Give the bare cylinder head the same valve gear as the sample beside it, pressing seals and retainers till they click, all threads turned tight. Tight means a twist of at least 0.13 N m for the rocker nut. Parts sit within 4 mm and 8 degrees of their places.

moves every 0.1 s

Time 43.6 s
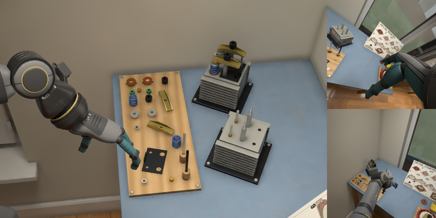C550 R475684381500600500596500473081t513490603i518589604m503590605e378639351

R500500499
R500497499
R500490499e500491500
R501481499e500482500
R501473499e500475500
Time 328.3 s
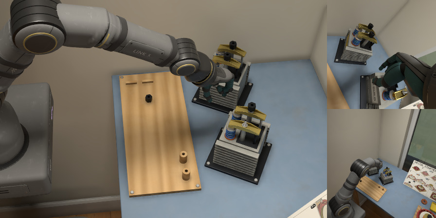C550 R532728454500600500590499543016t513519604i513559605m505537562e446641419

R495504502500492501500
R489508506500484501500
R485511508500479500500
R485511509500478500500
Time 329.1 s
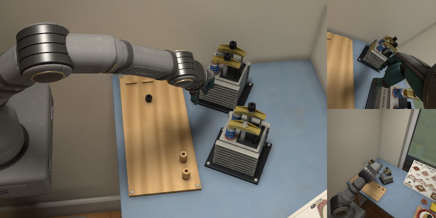C550 R522735461500600500561500579016t513519604i513559605m505537562e449646406

R480513513501478500500
R478513513500478500500
R477514514500478500500
R476514515500478501500
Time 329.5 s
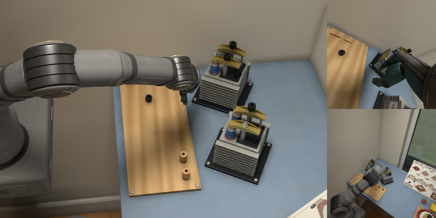C550 R514740465501600500538500593016t513519604i513559605m505537562e452651401

R474515516500478501500
R473515517500478500500
R471516518500478500500
R470516519500479500500
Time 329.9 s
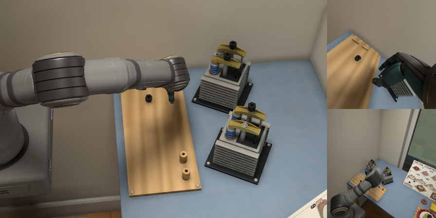C550 R504745472501600500511500599016t513519604i513559605m505537562e456656400

R470516519500481501500
R472515518500483500500
R474513516500485500500
R477511514500488500500
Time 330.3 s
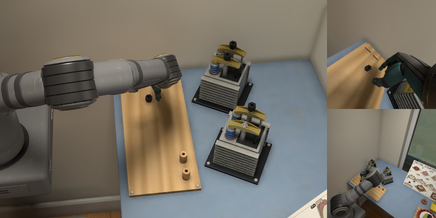C550 R494751478501600500490500600016t513519604i513559605m505537562e459660402

R482508511500491501500
R486506508500493500500
R492503504
R496502502501498500500
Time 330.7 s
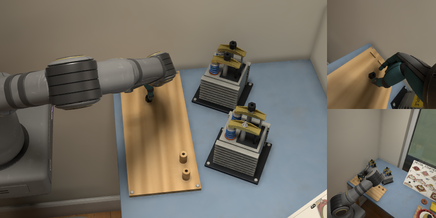C550 R490753481501600500482500598016t513519604i513559605m505537562e460661403

R499500501
hold
hold
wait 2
R500505500500499500500
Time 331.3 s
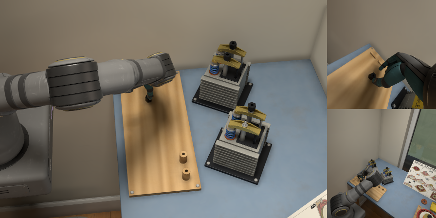C550 R490753482500600501482499598016t513519604i513559605m505537562e460662403

R499511500
R499515501
R499515500
R500513500
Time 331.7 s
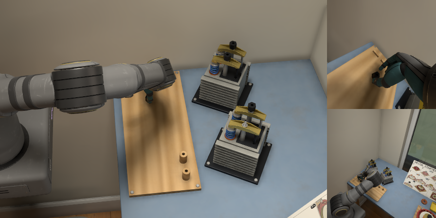C550 R489758482500600501481499598016t513519604i513559605m505537562e462665404

R501510499
hold
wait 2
Rt500503500i500498500
Rt500505500i500496500
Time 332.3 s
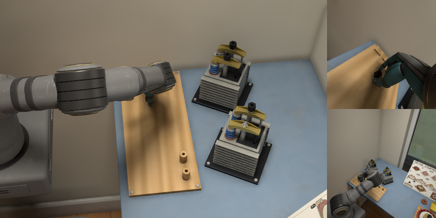C550 R489760482500600501481500598016t513519604i513559605m505537562e463666404

Rt500505500
Rt500505500i500496500
Rt500504500i500496500
Rt500504500i500496500
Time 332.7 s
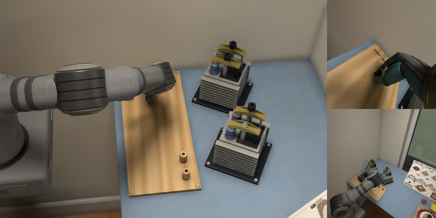C550 R489760482500600500481500598009t513525605i513555605m505537562e463666404

Rt500504500i500496500
Rt500501500i500499500
Rt500505498i500495498m500500499
R500500500t501509497i501491497m500500497
Rt501511497i501490497
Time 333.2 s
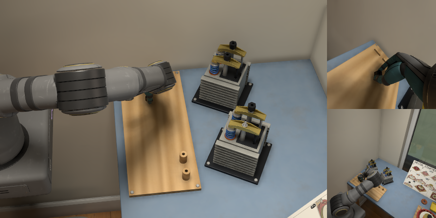C550 R489760482500600500481500598005t513527604i513552605m505537561e463666404

Rt501510497
Rt501510497i502490497m500500497
hold
hold
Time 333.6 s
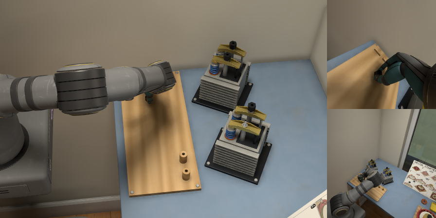C550 R489760482500600500481500598005t513528604i513552605m505537558e463666404

R500495499m500500497
R501490498
R505486495500501500500
R510484491500503500500m500500498
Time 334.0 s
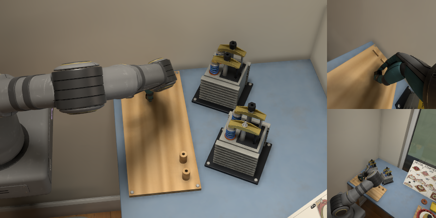C550 R490757481500600500482500598005t513528604i514552605m505537555e462665404

R517483485500505500500
R521482481500506500500
R526480477500508500500m500501498
R530478474500509500500
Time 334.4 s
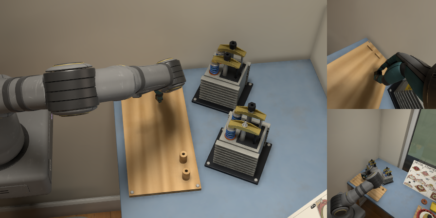C550 R498750474500600500490500600005t513528604i514552605m505538553e459662400

R534475470500510500500
R537474467500511500500
R539473466500511500500
R539472466500512500500
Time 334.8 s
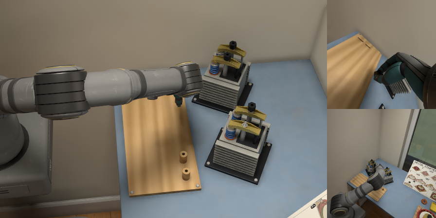C550 R509742464500600500502500600005t513528604i514552605m505538552e456659396

R539472466500512500500
R539471465500512500500
R540472465500511500500
R539472465500511500500
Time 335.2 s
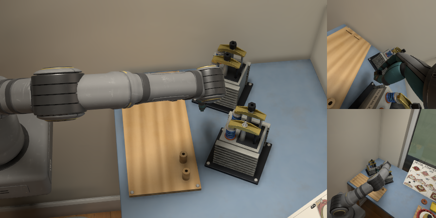C550 R525731450500600501518499598005t513528604i514552605m505538552e455659395

R538473467499511500500
R536474468499511500500
R533477472500510500500
R530481474500509500500
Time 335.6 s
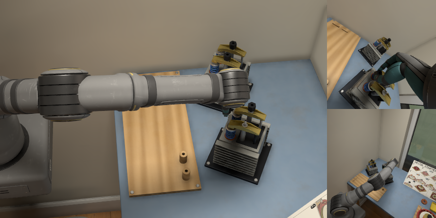C550 R538722439500600500530500595005t513528604i514552605m505538552e457661396

R525485478500508500500
R521489481500507500500
R516492486500505499500
R512496489500504499500
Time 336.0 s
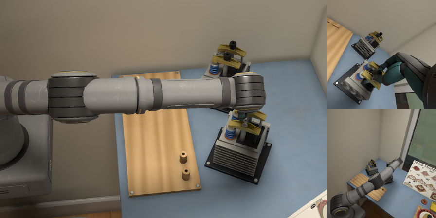C550 R545718432500600501538500593005t513528604i514552605m505538552e460665399

R507498493
R504499496
hold
hold
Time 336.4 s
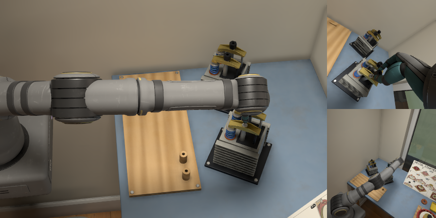C550 R546718431500600500539500592005t513528604i514552605m505538552e461666399

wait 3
R499502500
R498504500
R498505500
R499504500
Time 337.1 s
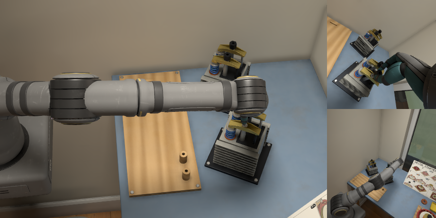C550 R546719431500600500539499592005t513528604i514552605m505538552e461666399

R500503500
R501502500
R501501500
R501501501
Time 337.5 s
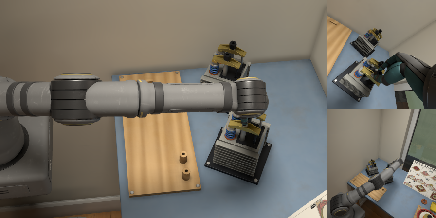C550 R546720431500600500539499592005t513528604i514552605m505538552e461667399

R501501501
R501502501
R501502500
R500503499
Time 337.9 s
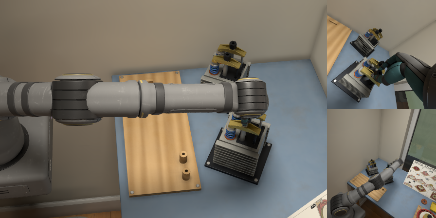C550 R547721431500600500539500592005t513528604i514552605m505538552e461667399

R499504499
R499505499
hold
R500502500
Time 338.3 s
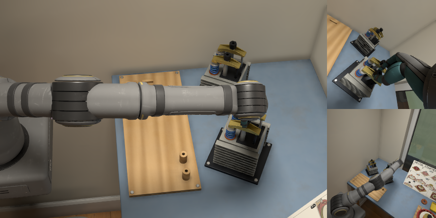C550 R546722431500600500539499592005t513528604i514552605m505538552e461668399

hold
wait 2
R500500500500517500500
R500500500500533501500
R499500499500545500500
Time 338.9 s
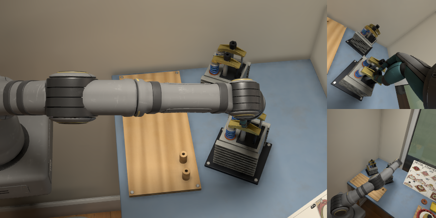C550 R546723431500600500554500584005t513527604i514552605m505538552e458662397

R499500499500547500500
R499501499500547500500t503511497
R499501500500547500500
R499501500499547500500
